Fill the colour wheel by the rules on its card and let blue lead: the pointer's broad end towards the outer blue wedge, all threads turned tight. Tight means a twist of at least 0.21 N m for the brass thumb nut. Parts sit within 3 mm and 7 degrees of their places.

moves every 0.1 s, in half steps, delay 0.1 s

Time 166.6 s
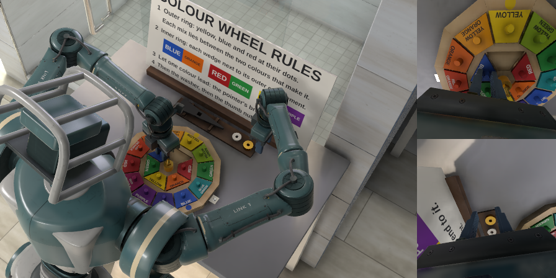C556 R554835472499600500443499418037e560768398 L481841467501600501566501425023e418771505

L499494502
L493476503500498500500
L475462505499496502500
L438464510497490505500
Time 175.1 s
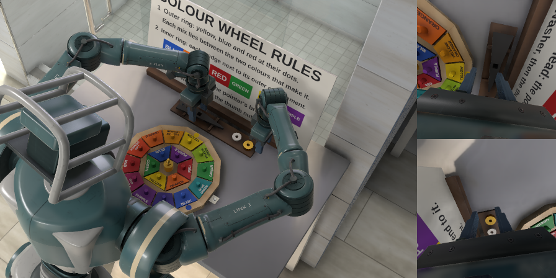C556 R554835472499600500443499418037e560768398 L507835501501600498560500580044e432770499

hold
hold
hold
L500514500
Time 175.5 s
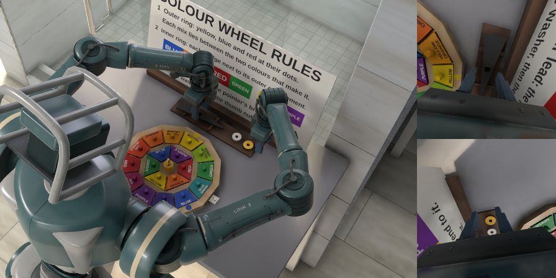C556 R554835472499600500443499418037e560768398 L509838504500600500558500581044e434772497

L499528502
L499528502
L500516500
hold
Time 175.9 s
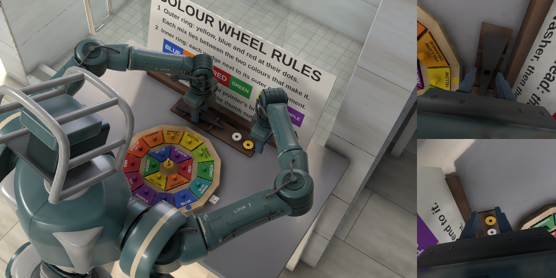C556 R554835472499600500443499418037e560768398 L508842504500600501558500581044e435774497

L500502500
L500500500500498500471
hold
L500500500500500500500
